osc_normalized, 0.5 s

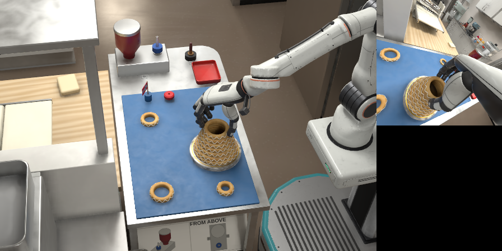R 596 12 1057, 2 -1 -100, 77 -64 2, 77, tips 21 13 177, 30 111 178, 6 111 178, -18 104 173, -39 108 155. Base. Camera 1013 1255 2384, -18 -68 -71, -97 24 1

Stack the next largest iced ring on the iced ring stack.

[0.000, 0.000, 0.000, 0.000, 0.000, 0.000, -0.21, -0.007, -0.150, 0.011, 0.005, 0.101, 0.012, -0.004, 0.068, 0.012, 0.000, 0.022, 0.000, 0.000, 0.018, 0.000, 0.000, 0.000, 0.000]
